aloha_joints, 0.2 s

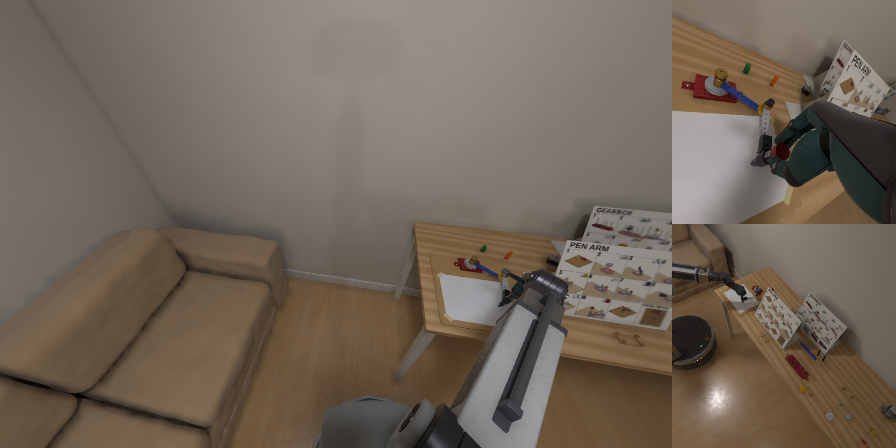R joints 39 83 58 0 -45 2, 563 -399 127, 4 1 -100, 75 -66 2, 19, tips 15 29 122, 24 63 123, 7 65 122, -8 28 64, -17 31 57. Torso joints 687. Base. Camera 35 183 872, 72 12 -68, 16 -99 0
[0.687, 1.454, 0.058, 0.008, -0.786, 0.034, 0.21, 0.015, 0.029, 0.122, 0.024, 0.063, 0.123, 0.007, 0.065, 0.122, -0.008, 0.028, 0.064, -0.017, 0.031, 0.057, 0.687, 0.000, 0.000, 0.000]

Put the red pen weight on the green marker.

[0.687, 1.453, 0.058, 0.008, -0.786, 0.034, 0.21, 0.015, 0.029, 0.122, 0.023, 0.063, 0.123, 0.007, 0.066, 0.122, -0.009, 0.028, 0.064, -0.017, 0.031, 0.056, 0.687, 0.000, 0.000, 0.000]
